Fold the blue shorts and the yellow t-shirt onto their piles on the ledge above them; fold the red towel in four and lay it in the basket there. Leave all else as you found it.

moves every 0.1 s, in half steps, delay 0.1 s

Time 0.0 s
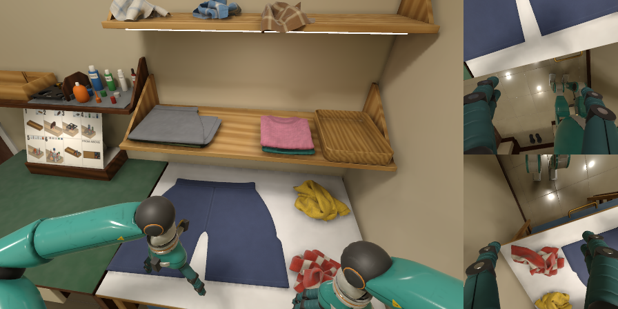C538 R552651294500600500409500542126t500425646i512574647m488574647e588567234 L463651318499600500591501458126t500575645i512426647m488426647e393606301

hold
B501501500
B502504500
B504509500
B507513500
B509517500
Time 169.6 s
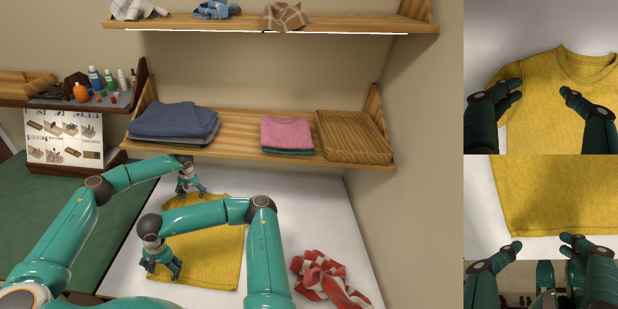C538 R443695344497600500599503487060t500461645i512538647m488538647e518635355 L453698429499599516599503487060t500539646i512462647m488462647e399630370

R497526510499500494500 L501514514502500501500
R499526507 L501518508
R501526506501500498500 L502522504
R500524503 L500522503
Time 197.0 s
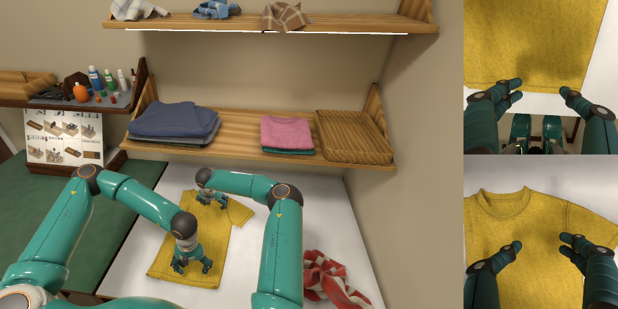C538 R479694415504594534599500487059t500461646i512537647m488537646e534621352 L466696345500600500599500487059t500539645i512463647m488463647e399617369

R502500517496500499500 L500502500
R500504528493500499500 L500504500
R502508535490500500500 L501506498
R502512538488500498500 L503510500500500503500
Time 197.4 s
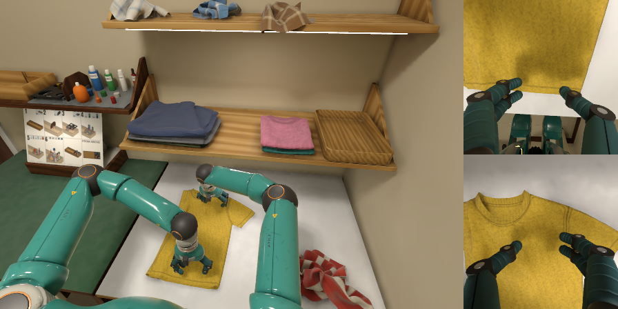C538 R479695420505595530599499487059t500461646i512537647m488537646e531622353 L466696345500600500599500487059t500539645i512463647m488463647e399618369

R504516537486500499500 L503514500
R502518533487500500500 L503518500
R503520528490500500500 L501522498
R505522522491502498500 L501524498
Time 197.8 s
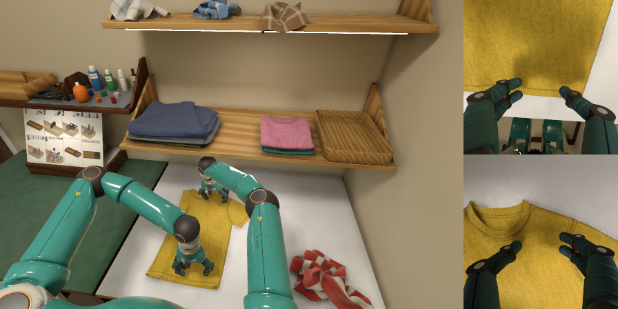C538 R480698427505598520599497487059t500461646i512537647m488537646e520629355 L467700345499600500599501487059t500539645i512463647m488463647e401620369

R503524515493502499500 L503526500
R502520510496500499500 L503524500
R501510506
R500502503
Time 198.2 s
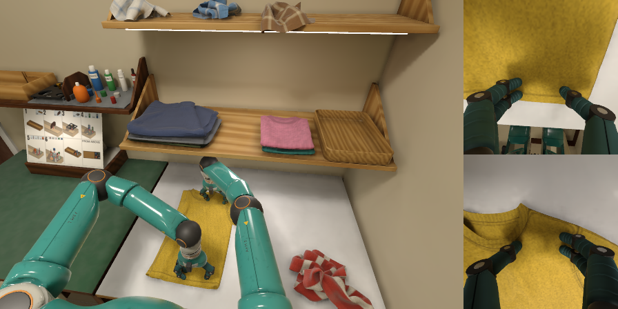C538 R480703430506599515599496487059t500461646i512537647m488537646e509635355 L467705345499600500599501486059t500538645i512463647m488463647e402623370

R500502500500500500500
hold
hold
R500504500 L500504500t500501500
R500506500 L502506501
hold
L499506502
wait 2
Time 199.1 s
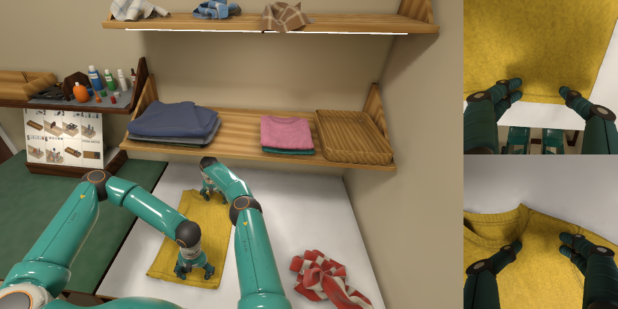C538 R480703430506599515599496487059t500461645i512537647m488538646e509636355 L467705345499600500599501486059t500538645i512462647m488462647e402624370

Lt500502501
Rt500505500i500495500m500495500 Lt500496501i500505500m500505500
R497504500 L496506502
R496504502500500497500t500505500i500495500 L493506502500500503500t500495500i500505500m500505500
R494504501t500505500i500495500m500495500 L493506502t500495500i500505500m500505500
R494504501t500505500i500495500m500495500 L492506501t500495500i500505500m500505500
